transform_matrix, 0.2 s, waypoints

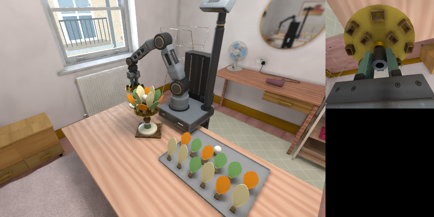R 159 -420 1022, 0 0 -100, 100 -9 0, 28. Base. Camera 859 657 1573, -58 -61 -54, -72 70 -1
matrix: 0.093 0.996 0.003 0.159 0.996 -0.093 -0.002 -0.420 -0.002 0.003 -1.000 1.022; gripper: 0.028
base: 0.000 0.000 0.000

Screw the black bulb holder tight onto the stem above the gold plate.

matrix: 0.192 0.981 0.000 0.159 0.981 -0.192 0.005 -0.420 0.005 -0.001 -1.000 1.022; gripper: 0.000
